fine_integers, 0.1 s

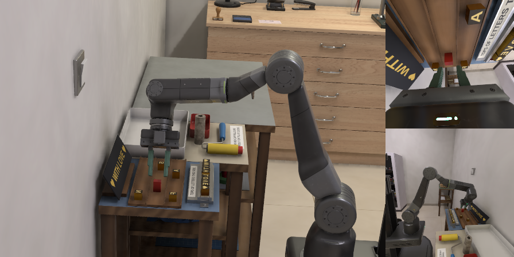R 577 -12 869, 0 55 -84, -100 0 0, 33. Base. Camera 453 1638 1711, 2 -92 -39, -100 -4 4
57698,-1154,86947,-18879,18964,5598,3313,0,0,0

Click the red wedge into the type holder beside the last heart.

57757,-1087,86267,-18873,18961,5575,3313,0,14,0
